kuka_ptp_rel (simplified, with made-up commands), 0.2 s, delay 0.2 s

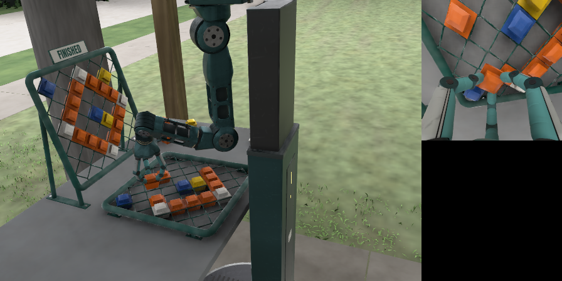R joints -36 -9 126 -41 -105 -112, 313 86 101, 0 1 -100, -69 72 1, 36, tips 0 -25 151, 23 13 151, -23 13 151. Torso joints 736. Base. Camera -402 1082 803, 38 -82 -43, -92 -39 -7

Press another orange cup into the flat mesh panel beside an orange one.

PTP_REL {A1 0.12, A2 -0.29, A3 -0.34, A4 0.14, A5 0.56, A6 0.36}
GRIP(20.9)
